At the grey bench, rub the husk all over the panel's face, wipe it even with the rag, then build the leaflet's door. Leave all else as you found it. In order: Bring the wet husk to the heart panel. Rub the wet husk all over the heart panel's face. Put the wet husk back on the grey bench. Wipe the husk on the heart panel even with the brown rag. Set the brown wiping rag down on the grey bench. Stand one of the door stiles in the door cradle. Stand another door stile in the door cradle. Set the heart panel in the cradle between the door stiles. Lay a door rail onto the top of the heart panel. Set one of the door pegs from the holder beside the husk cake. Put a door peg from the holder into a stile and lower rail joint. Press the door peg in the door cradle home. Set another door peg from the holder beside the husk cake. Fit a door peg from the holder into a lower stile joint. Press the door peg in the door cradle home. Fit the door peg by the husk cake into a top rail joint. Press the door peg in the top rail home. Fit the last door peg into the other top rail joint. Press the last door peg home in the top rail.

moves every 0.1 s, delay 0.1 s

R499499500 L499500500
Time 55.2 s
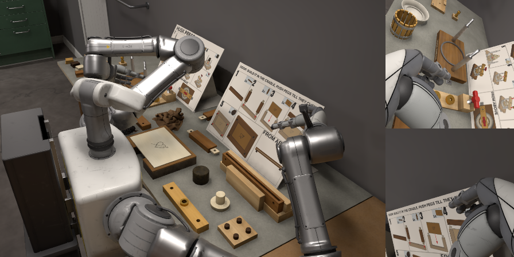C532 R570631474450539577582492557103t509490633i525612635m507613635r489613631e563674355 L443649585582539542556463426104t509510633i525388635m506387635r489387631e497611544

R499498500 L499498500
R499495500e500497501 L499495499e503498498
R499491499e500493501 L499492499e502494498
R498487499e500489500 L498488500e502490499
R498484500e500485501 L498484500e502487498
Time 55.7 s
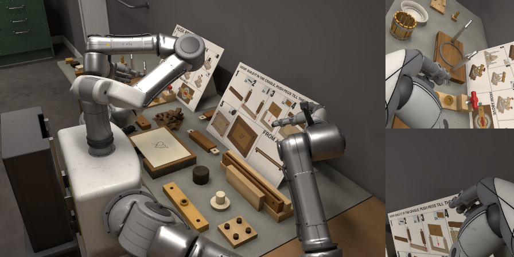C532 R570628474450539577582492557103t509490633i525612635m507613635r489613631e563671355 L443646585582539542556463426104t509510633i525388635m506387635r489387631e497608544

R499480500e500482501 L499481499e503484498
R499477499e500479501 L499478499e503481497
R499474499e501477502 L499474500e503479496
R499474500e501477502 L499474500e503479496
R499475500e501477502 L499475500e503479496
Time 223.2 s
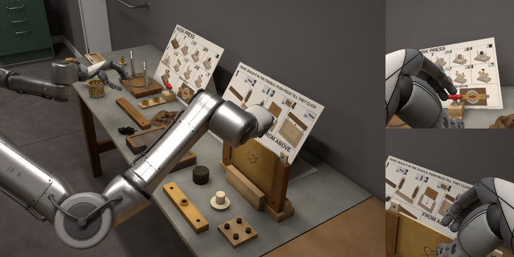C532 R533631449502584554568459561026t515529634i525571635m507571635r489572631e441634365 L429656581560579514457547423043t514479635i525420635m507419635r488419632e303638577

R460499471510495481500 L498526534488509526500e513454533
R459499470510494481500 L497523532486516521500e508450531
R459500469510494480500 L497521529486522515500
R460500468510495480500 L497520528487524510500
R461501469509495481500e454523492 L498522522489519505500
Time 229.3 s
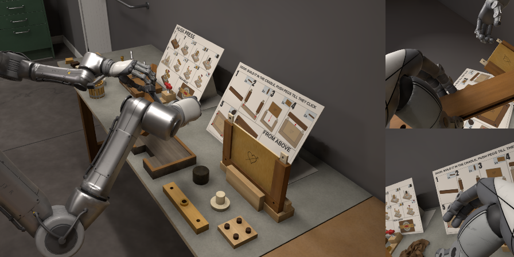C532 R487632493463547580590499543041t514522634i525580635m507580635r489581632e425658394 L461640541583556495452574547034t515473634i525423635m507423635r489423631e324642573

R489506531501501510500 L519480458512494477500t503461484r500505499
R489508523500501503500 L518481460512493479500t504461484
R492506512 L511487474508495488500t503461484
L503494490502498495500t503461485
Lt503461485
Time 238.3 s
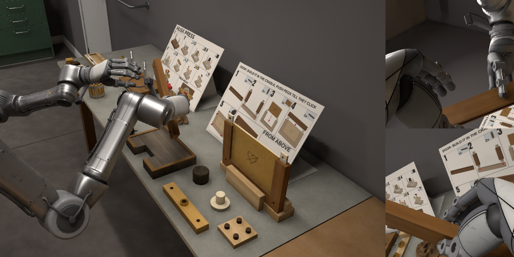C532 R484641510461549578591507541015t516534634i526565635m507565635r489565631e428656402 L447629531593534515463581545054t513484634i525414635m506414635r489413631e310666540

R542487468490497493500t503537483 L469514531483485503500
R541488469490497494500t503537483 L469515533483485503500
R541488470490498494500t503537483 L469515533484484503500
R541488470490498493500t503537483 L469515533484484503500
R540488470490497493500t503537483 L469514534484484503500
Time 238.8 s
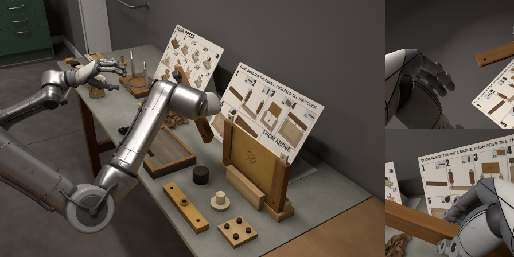C532 R507635494464566565589504545015t516534634i526565635m507565635r489565631e446639393 L431638549585545527451587507054t513484634i525414635m506414635r489413631e298672517

R540488470490497493500t503537483 L469514534484485503500
R540487471490498493500t503537483 L475511526487488502500
R540488471490498493500t503537483 L487505513
R540488471490497493500t503537483
R540488471490497493500t503537483 L499500500500499500500
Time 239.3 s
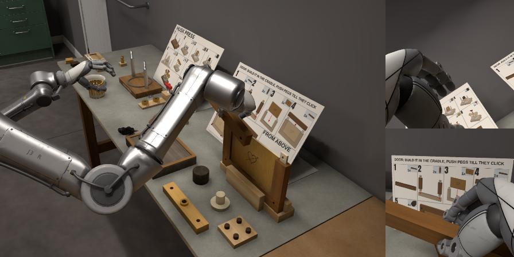C532 R530631477469581550587502550015t516534634i526565635m507565635r489565631e458621391 L419644562578554531450584480054t513484634i525414635m506414635r489413631e296673506

R538489472490498493500t503537483
R535491474491498493500t503537483 L499499500
R526499480493499494500t503537483
R511511491t503537483
R501515499t503537482m499488494
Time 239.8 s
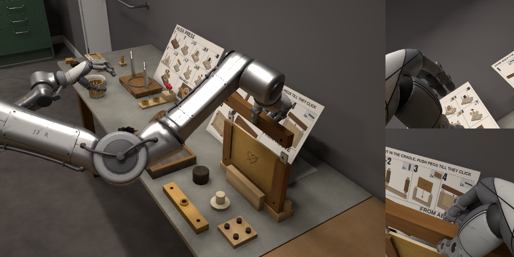C532 R549629463476590536585501553015t516534634i526565635m507565635r489565631e464609393 L419644561578554532450584479054t513484634i525414635m506414635r489413631e297673505

R498508501t503537482
Rt502537483
Rt502537483 L498499500
Rt502537483
Rt502537483
Rt502537483
R498498501t502537483 L499500502
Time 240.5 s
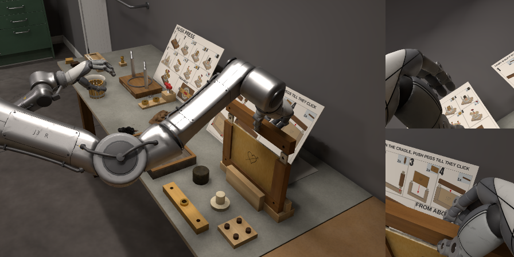C532 R549632463477591536585501553015t516534634i526565635m507565635r489565631e463610393 L419644561578554532450584479054t513484634i525414635m506414635r489413631e297673505

R497498501t502537483
Rt502537483
R498498501t502537483
Rt502537483
Rt502537483
R498500500t502537483
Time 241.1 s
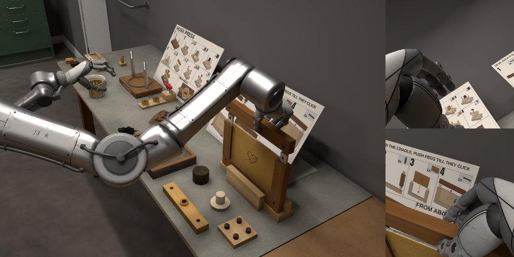C532 R549632464477591536585501553015t516534634i526565635m507565635r489565631e463610394 L419644562578554532450584479054t513484634i525414635m506414635r489413631e297673506

R498502500t502537483
R498502500t502537483
R498502500t502537483
R497501500t502537483
R497500500t502537483
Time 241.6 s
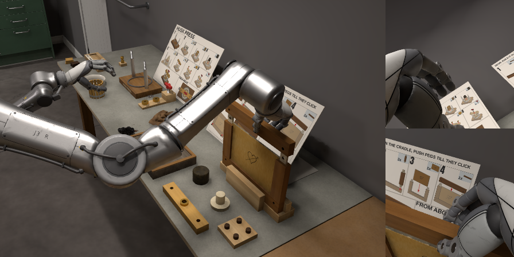C532 R548634464477591536585500553015t516534634i526565635m507565635r489565631e463611393 L419644562578554532450584479054t513484634i525414635m506414635r489413631e297673506

R498500500t502537483
R498502500t502537483r501495498
R498503500t502537483
R498503500t502537483r500495498
Rt502537483
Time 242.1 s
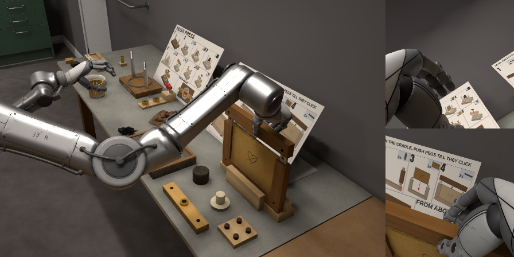C532 R548636464477591536585501553015t516534634i526565635m507565635r489565630e462612393 L419644562578554532450584479054t513484634i525414635m506414635r489413631e297673506

Rt502537483
R499498500500499500500t502537483
Rt502537483
R498498500t502537483
Rt502537483
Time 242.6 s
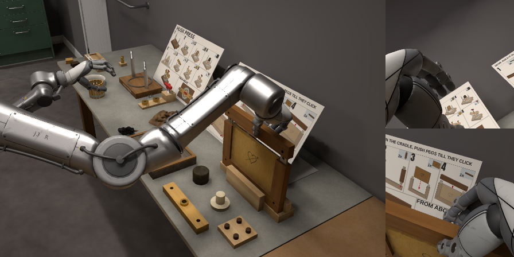C532 R548636464477591535584501554015t516534634i526565635m507565635r489565630e462612394 L419644562578554532450584479054t513484634i525414635m506414635r489413631e297673506

R498500500t502537483
R498502500500501501500t502537483
R498504500t502537483
R499504500t502537483
R499503500t502537483
R498503500t502537483
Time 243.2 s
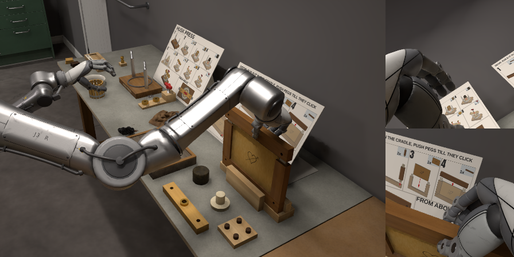C532 R548639464476590535585502553015t516534634i526565635m507565635r489565630e462613394 L419644562578554532450584479054t513484634i525414635m506414635r489413631e297673506

R498503500t502537483
R498503501t502537483
R498503501t501537483
R498504500t501537483
R498503500t501537483
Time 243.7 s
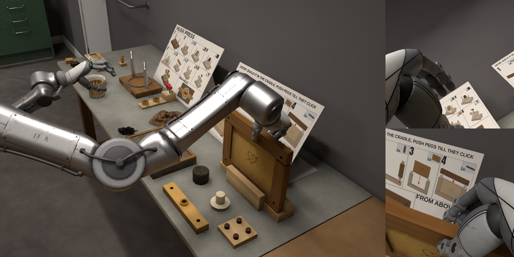C532 R548642464476590535585501553015t516534634i526565635m507565635r489565630e461614394 L419644562578554532450584479054t513484634i525414635m506414635r489413631e297673506

R498503500t501537483
Rt501537483
Rt501537483
Rt501537483
Rt501537483
R499499500500500500500t501537483
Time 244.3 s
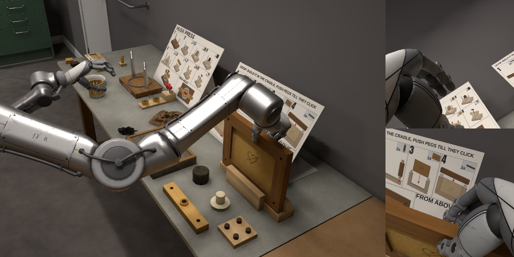C532 R548642464476590536585501553014t516534634i526565635m507565634r489565630e461614394 L419644562578554532450584479054t513484634i525414635m506414635r489413631e297673506

Rt501537483
Rt501537483
Rt501537483
Rt501537483
R498498500t501537483
Rt501537483
Rt501537483
Rt501537483
Rt500529489i496483493m500491496r500496499
Rt500510497i498494498m500497499r500499500
Rt500499500i501500500m499500500r500501500
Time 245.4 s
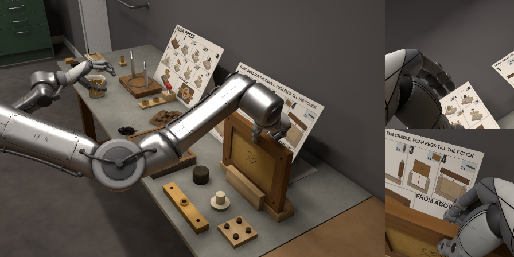C532 R548642464476590536585501553016t516533634i525565635m507565635r489565631e461614394 L419644562578554532450584479054t513484634i525414635m506414635r489413631e297673506

R499499500i501501500m500501500
Rm500501500r500501500
Rt500500499i500501500m500501500r500501500
Rt500498500i500503500m500503500r500503500
Rt499495500i500508500m500507500r500507500
Rt499492500i499510500m500510500r500510500
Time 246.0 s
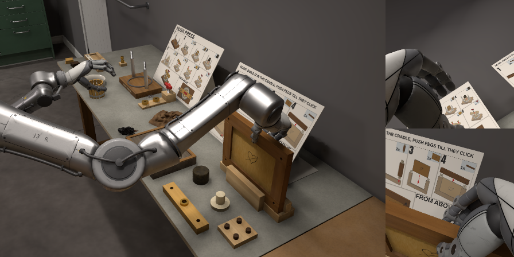C532 R549642463476590536585501553022t515530634i526568636m507568635r489568631e461614394 L419644562578554532450584479054t513484634i525414635m506414635r489413631e297673506

Rt499494500r500508501
Rt500497500r500505501
hold
R498497500
R500490496
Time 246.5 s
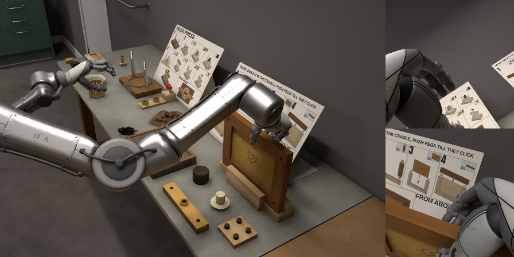C532 R549642463476590536585501553038t514523634i525577636m507577635r489578632e462614394 L419644562578554532450584479054t513484634i525414635m506414635r489413631e297673506

R503480492499500500500
R505468490
R505463490
R502474495
R499490498
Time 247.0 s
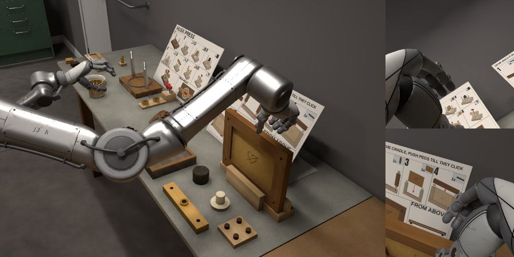C532 R551628459476591535585502553038t514523634i525577636m507577635r489578632e464606393 L419644562578554532450584479054t513484634i525414635m506414635r489413631e297673506

hold
hold
hold
Rt499497501i499505501m500496498r500499499
Rt498487502i497517502m499482486r499487493
Rt496476501i495524501m499472467r499471475
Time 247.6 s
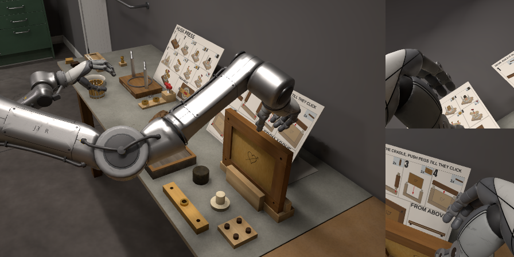C532 R551628459476591535585502553043t513518635i524585637m506570630r489573629e465606393 L419644562578554532450584479054t513484634i525414635m506414635r489413631e297673506

Rt496474499i494527498m500476458r500468454
Rt497480497i494518496m501490468r502482451
Rm501498480r501496470
hold
Rm500500495r500501497
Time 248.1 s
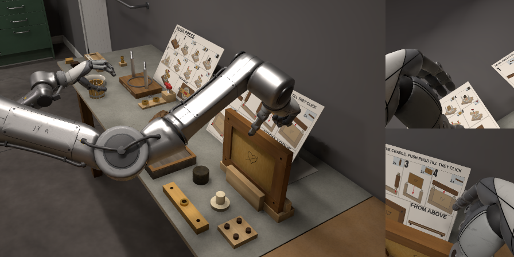C532 R551628459476591535585502553073t509490633i516612634m507547582r489543573e465606393 L419644562578554532450584479054t513484634i525414635m506414635r489413631e297673506

Rr500500498
hold
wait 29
R480499487496497495500t501505501i500493502 L517500489505506501500
R461500474491494489500t501508501i500489502 L536501477510512501500
R453505467487493486500t502510501i500487501 L543501472512514501500
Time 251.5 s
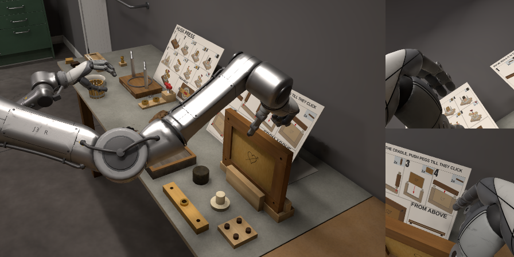C532 R546629455481593530583500555068t509493633i516608635m506547580r489543571e461612383 L425644559579554530448584487054t513484634i525414635m506414635r489413631e300673512

R454510467486492486500t502510500i500489500 L542500472512514501500
R456517469485490485500t502510500i500490500 L542501473512514501500
R459524471484490484500t502510500i500490500 L543502474512515500500
R465532474482490482500t502511500i500490500 L543501474511515501500
R471540476481489481500t502511500i500490500 L543500474511515501500
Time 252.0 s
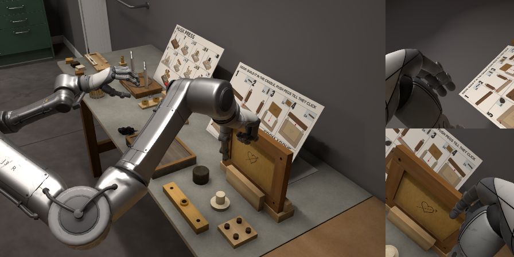C532 R525638437508600502573492568042t512509634i516589636m506547580r489543571e445622357 L449645543585549520447583520054t513484634i525414635m506414635r489413631e314669532

R479547480482489482500t502510500i500489500 L543501473512515501500
R487552485483490482500t501509500i500489500 L543501473512515501500
R494554490484490483500t501507500i500494500 L543500474512515501500
R500555494485491484500t501507500i500494500 L543500474511515501500
R505553498487493486500t500501500i500498499 L543500473511515501500
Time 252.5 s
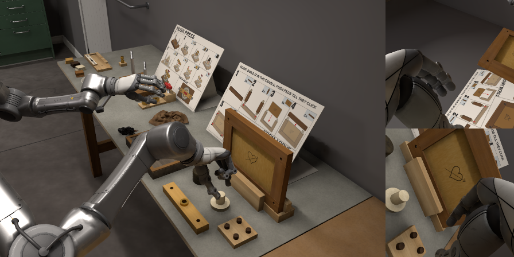C532 R520664427543587477556495583021t514524634i516576636m506547580r489543571e431634350 L473645528588548508455574550054t513484634i525414635m506414635r489413631e337656551

R507550501489494488500t500507498i501487497m500500499r500500499 L543500473512515501500
R505541502494496493500t500499500i500498500m500500501r500501500 L543500474512515501500
R501532501t500502501m500500501r500501500 L540499476511513501500
R499517500500500499500t500501501i499504501r500500501 L524498486507508501500
R498505500t500502500i500498500r500499500
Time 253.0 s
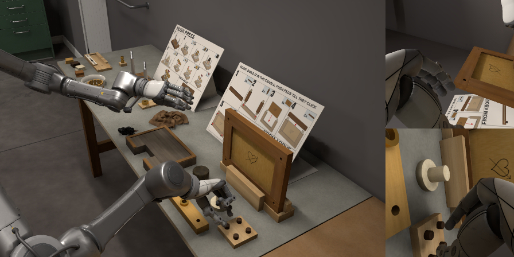C532 R524686427556577470549498587015t515527634i517571635m507547581r489544571e425644355 L497646514587548497470560574054t513484634i525414635m506414635r489413631e363636560

Rt501516496i502484496m500500497r500500498 L498498500
Rt500502500i499501500m500500499r500500499
hold
R500499500r500500501
R501499500m500500501
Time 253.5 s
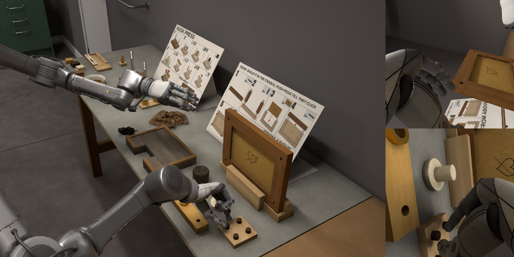C532 R523687427556577470549498587010t516532634i516569635m507547580r489544571e425644355 L497646514587549496470559575054t513484634i525414635m506414635r489413631e363635560

R501498500t500499500i500501500 L499499500
hold
R499498500
hold
hold
R498502500499500500500
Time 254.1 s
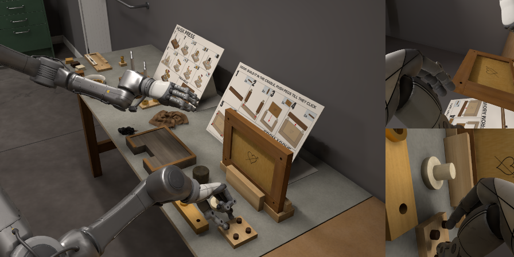C532 R524687427556577470549498587012t515530634i516571635m507547580r489544571e425644356 L497646514587549496470559575054t513484634i525414635m506414635r489413631e363635560

R498505500
R498506501499500500500
R498506501498500500500
R498503501
hold
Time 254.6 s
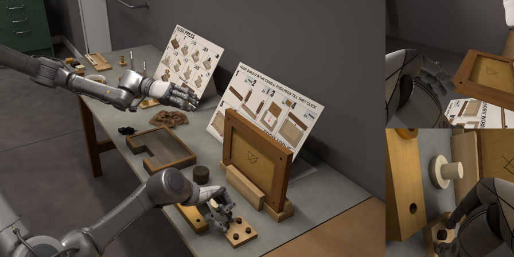C532 R524690427556576468549500587012t515530634i516571635m507547580r489544571e425645357 L497646514587549496470559575054t513484634i525414635m506414635r489413631e363635560

R498499500
hold
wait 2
R498499501
R497498501
hold
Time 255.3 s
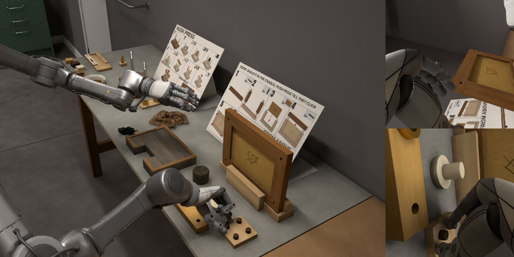C532 R524690427556576468549500587012t515530634i516571635m507547580r489544571e425645357 L497646514587549496470559575054t513484634i525414635m506414635r489413631e363635560

hold
R499499500
hold
hold
R500499500
R501499500501500500500
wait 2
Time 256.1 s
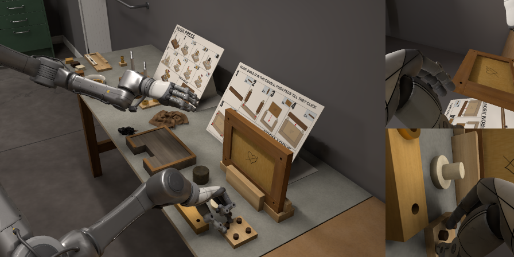C532 R524690427556577469549500587012t515530634i516571635m507547580r489544571e425645357 L497646514587549496470559575054t513484634i525414635m506414635r489413631e363635560

hold
R498496500
R498494500
R499495501
hold
hold
